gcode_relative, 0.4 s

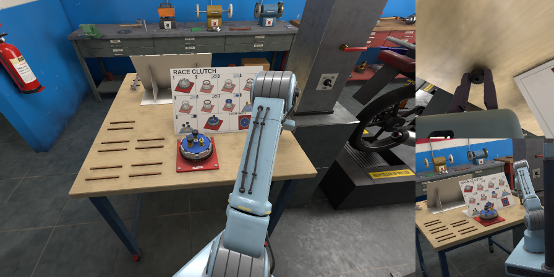R 337 -543 19, 1 0 -100, 88 48 1, 24. Head -40 42. Camera 4 130 610, 57 -48 -67, -64 -76 0

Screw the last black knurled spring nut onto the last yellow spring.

G91 G1 X19.1 Y54.6 Z37.3 A-0.2 B0.1 C33.8 S14.5
